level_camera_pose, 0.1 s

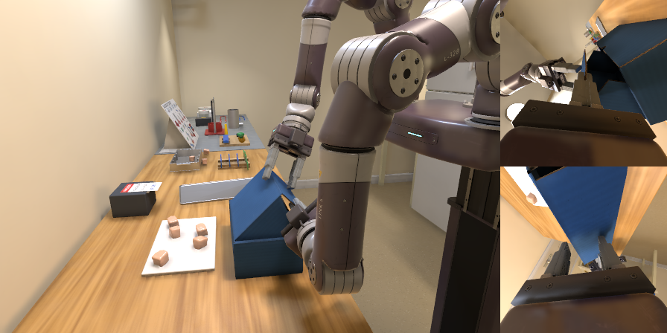R 59 244 684, -34 77 -53, 89 44 7, 53. L 90 279 607, -10 1 100, -73 68 -8, 2. Base. Camera 423, -1 29 96, 100 4 0
R515561421466577447589544507053 L523570402490501600427568492002 B500500500

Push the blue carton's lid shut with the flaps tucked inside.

L523570402491500600426567493016
